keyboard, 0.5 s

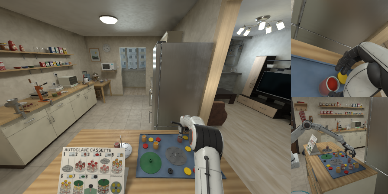R 360 719 780, 0 100 1, 40 -1 92, 59, tips 21 26 177, 33 106 178, 9 107 178, -15 58 93, -31 55 84. Base. Camera 819, 0 37 93, 100 0 0

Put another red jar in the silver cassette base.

> d1 f34 s1 x1 thumb 0 2 0 index 0 -1 0 middle 0 -2 0
